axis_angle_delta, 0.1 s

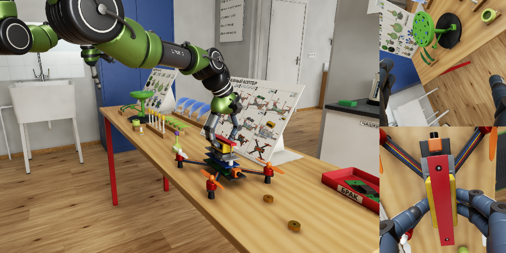R 581 -169 890, -8 -1 -100, -97 23 8, 31, tips 0 -24 145, 12 24 146, -12 24 146. L 482 494 1064, 59 41 -70, -58 -39 -72, 126, tips 0 75 145, 12 -74 147, -12 -74 147. Base. Camera 52 -688 1148, 59 76 -27, 79 -62 -1

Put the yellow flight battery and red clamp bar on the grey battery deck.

right position: 0.1 0.1 -0.1; rotation: -0.42 0.91 -0.02 0.1; gripper: 1.6; thumb: 0.0 1.5 -0.5; index: 0.0 -1.4 -0.4; middle: 0.0 -1.3 -0.4
left position: -0.1 0.0 0.0
base: 0.0 0.0 0.0
